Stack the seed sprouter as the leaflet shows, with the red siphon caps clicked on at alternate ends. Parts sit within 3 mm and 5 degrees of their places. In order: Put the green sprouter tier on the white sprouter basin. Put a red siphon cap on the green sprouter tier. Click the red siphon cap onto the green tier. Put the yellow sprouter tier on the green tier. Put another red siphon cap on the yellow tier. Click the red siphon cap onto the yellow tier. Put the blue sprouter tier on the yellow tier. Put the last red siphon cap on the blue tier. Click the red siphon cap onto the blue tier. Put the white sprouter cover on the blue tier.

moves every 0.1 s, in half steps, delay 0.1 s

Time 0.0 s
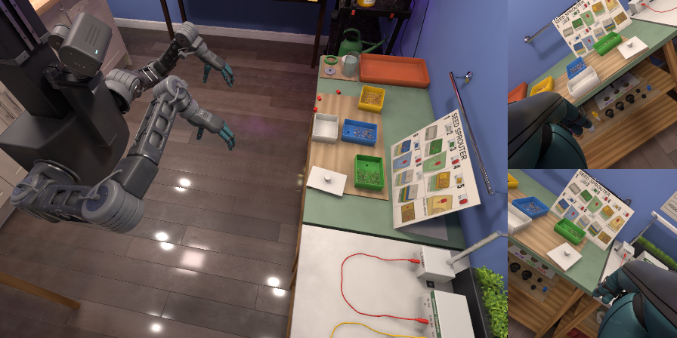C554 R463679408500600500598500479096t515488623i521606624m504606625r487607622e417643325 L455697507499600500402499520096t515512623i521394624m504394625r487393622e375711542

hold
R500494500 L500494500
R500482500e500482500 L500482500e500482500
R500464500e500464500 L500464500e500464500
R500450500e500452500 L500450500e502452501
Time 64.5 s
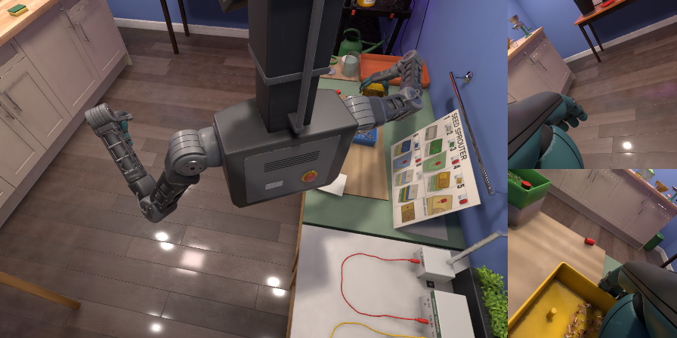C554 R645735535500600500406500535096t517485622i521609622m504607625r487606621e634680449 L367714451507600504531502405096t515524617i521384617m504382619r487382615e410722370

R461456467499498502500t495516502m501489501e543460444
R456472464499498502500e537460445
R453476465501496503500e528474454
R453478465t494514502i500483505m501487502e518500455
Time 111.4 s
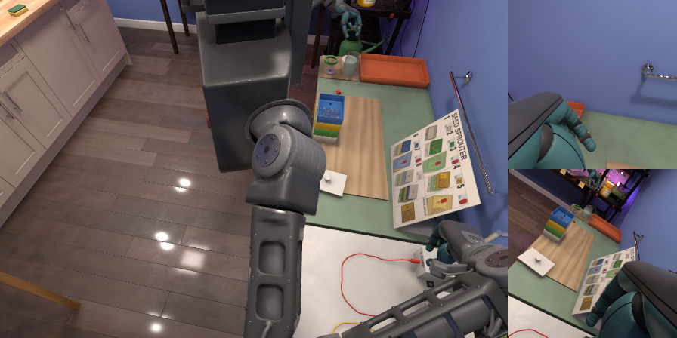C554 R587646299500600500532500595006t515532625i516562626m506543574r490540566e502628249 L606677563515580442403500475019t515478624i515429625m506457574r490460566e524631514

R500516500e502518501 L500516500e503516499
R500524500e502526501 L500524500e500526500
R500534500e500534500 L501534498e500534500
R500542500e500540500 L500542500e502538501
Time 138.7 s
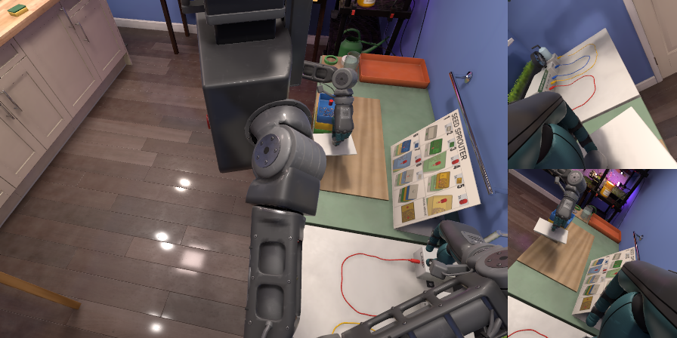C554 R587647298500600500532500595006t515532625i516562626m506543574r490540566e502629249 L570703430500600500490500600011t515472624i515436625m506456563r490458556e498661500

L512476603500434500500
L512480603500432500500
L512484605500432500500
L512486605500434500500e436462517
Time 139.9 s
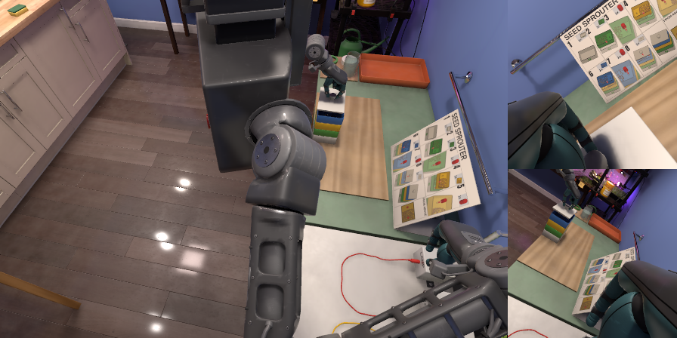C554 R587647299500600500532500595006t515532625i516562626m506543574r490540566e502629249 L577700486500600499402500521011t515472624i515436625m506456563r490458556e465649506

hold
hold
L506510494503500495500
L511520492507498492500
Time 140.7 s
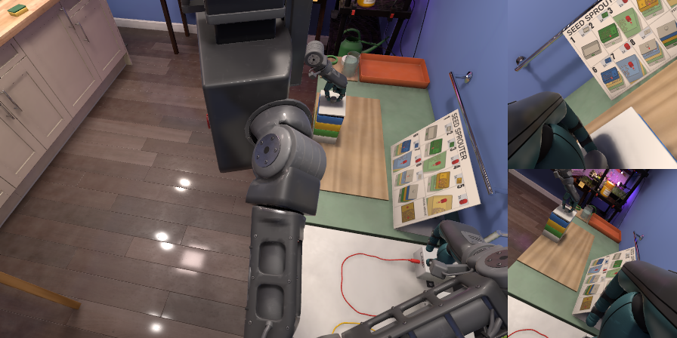C554 R587647299500600500532500595006t515532625i516562626m506543574r490540566e502629249 L578704485503600503402503519011t515472624i515436625m506456563r490458556e464652503

L500508500
L498504499
L495504497
L493502496
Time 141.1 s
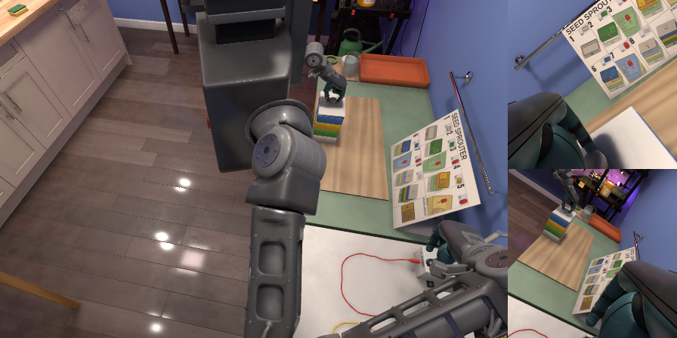C554 R587647299500600500532500595006t515532625i516562626m506543574r490540566e502629249 L578705485504600503402503519011t515472624i515436625m506456563r490458556e464653503

L497502498499500502500
L502502501497500505500
L503506502497500505500
L505506503497500505500
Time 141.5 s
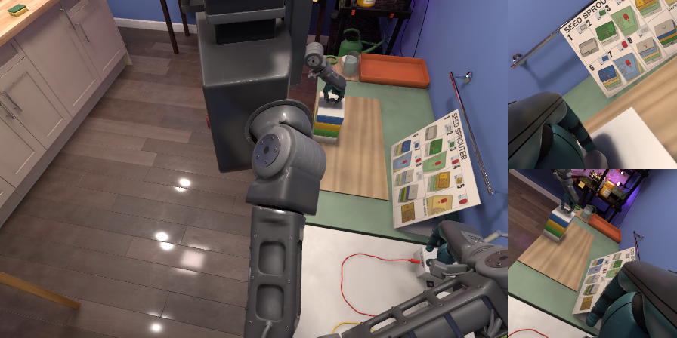C554 R587647298500600500532500595006t515532625i516562626m506543574r490540566e502629249 L578706485501600502402501519011t515472624i515436625m506456563r490458556e464653503

L502508501
L500506500
hold
hold
L498504499t501485496i502515496r500499500
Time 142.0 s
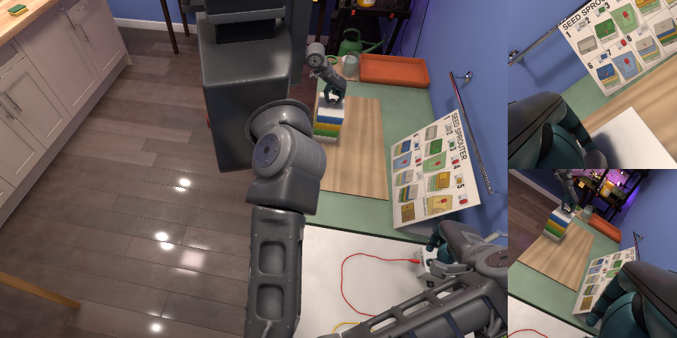C554 R587647299500600500532500595006t515532625i516562626m506543574r490540566e502629249 L578707485500600501402500519011t515472624i515435625m506456563r490457556e466653503

L498506499t501495499i501505499
Lt500501500i500499500r500501500
L498504499t500503500i500497500r500501500
L498502499t500505500i500495500
L498498499t500511500i500489500m500499503r500501504
L500484500t500508500i500491500m500500506r500501505
L500472500i500495500r500500507
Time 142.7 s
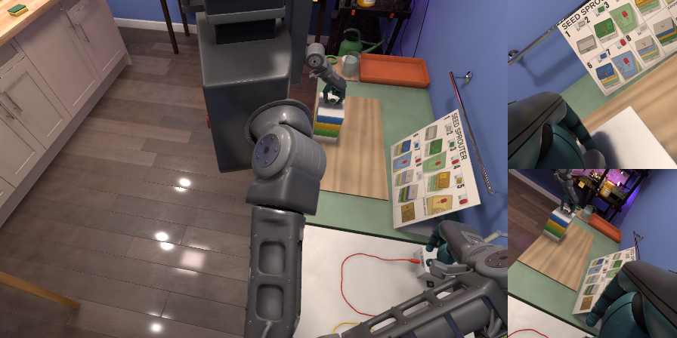C554 R587647298500600500532500595006t515532625i516562626m506543574r490540566e502629249 L578707485500600501402500519021t515478624i515429625m506455564r490458557e466653503

L500464500m500500506r500501506
L500468500m500501505
L500478500m500501505
Lr500500501
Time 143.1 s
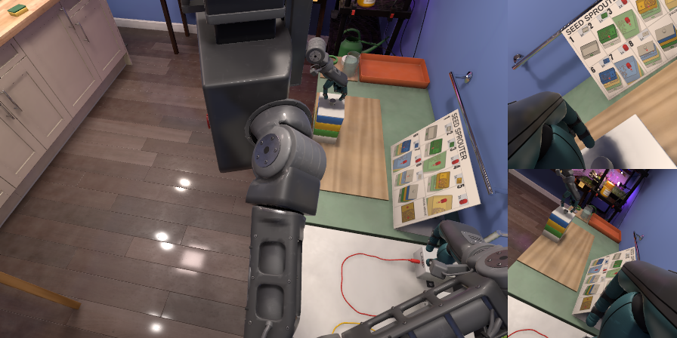C554 R587647298500600500532500595006t515532625i516562626m506543574r490540566e502629249 L578701485500600501402500519028t515483624i515424625m506456571r490460565e466651505

hold
hold
L500478500
L500454500
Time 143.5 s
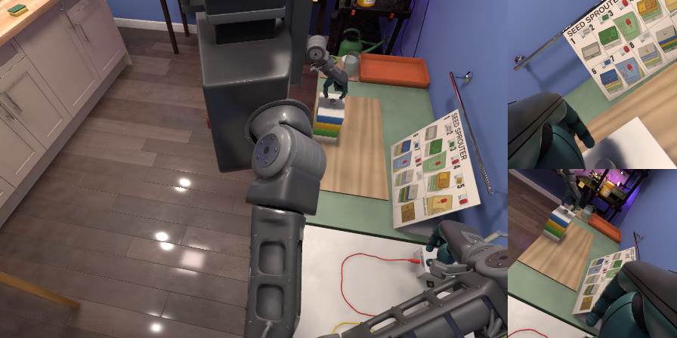C554 R587647298500600500532500595006t515532625i516562626m506543574r490540566e502629249 L578700485500600501402500519028t515483624i515424625m506457574r490460566e466651505

L500430500
L498422499
L498426499
L499442502
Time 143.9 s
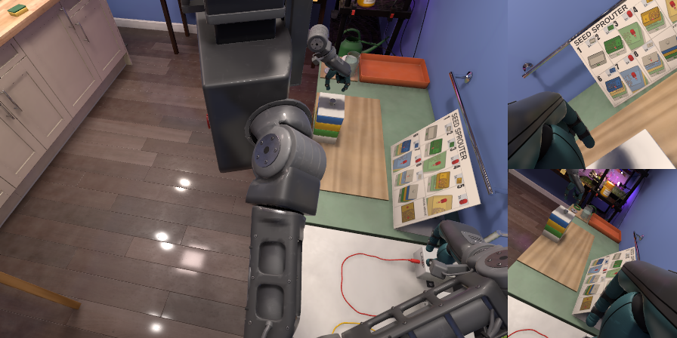C554 R587647298500600500532500595006t515532625i516562626m506543574r490540566e502629249 L578688485500600501402500519028t515483624i515424625m506457574r490460566e467648508

L500468500
L500488500
hold
hold
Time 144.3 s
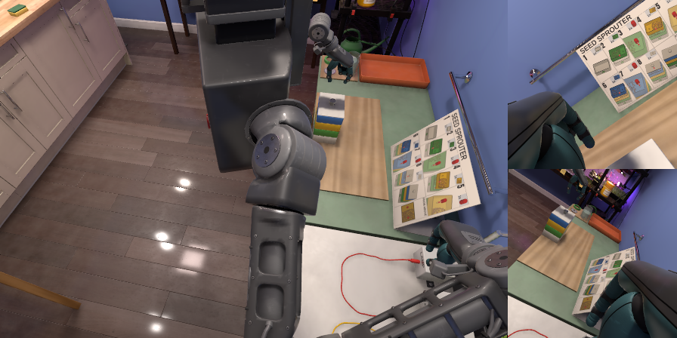C554 R587647298500600500532500595006t515532625i516562626m506543574r490540566e502629249 L578680485500600501402500519028t515483624i515424625m506457574r490460566e468646510

hold
hold
hold
hold
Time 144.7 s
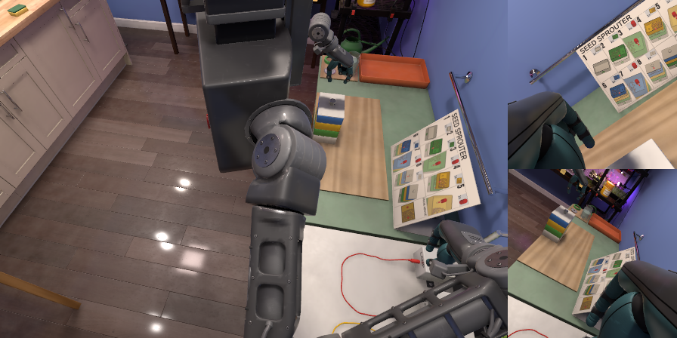C554 R587647298500600500532500595006t515532625i516562626m506543574r490540566e502629249 L578680485500600501402500519028t515483624i515424625m506457574r490460566e468646510

hold
hold
hold
hold
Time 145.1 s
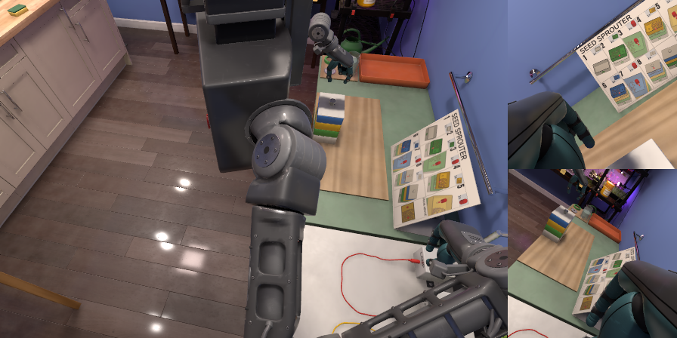C554 R587647298500600500532500595006t515532625i516562626m506543574r490540566e502629249 L578680485500600501402500519028t515483624i515424625m506457574r490460566e468646510

done
